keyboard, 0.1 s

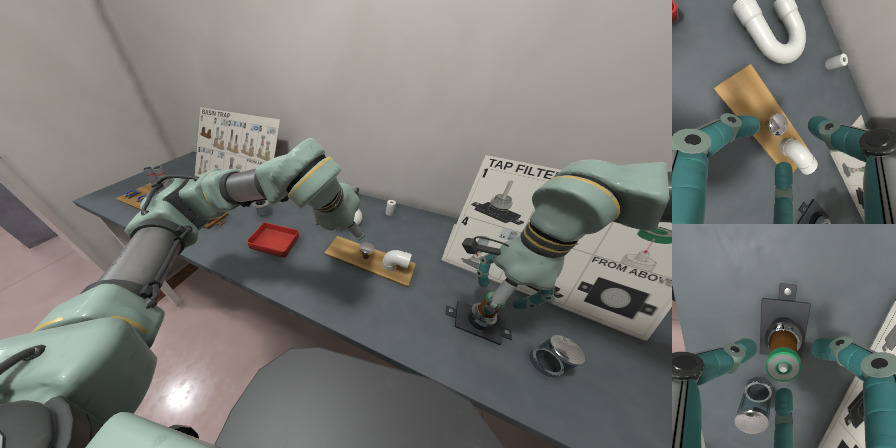R 321 399 247, 0 100 0, 77 -1 64, 57, tips 0 -36 146, 32 19 146, -31 18 146. L 29 333 408, 30 79 54, 39 -61 69, 51, tips 0 33 147, 29 -17 146, -29 -17 146. Base. Head 15 40. Camera 502, 0 65 76, 100 0 0

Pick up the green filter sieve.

R> x5 thumb 0 4 0 index -4 -2 0 middle 3 -2 0
